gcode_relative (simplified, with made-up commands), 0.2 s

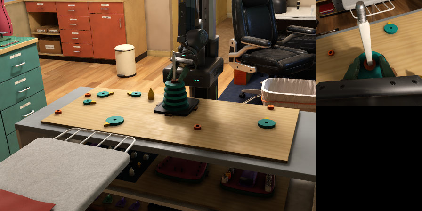R 503 77 149, 76 -21 -62, -26 -97 0, 44. Base. Camera 1922 642 662, -84 -38 -38, -40 92 -5

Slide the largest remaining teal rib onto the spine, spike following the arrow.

G91 G1 X-4.0 Y0.9 Z4.1 A0.0 B0.0 C0.0 S84.3
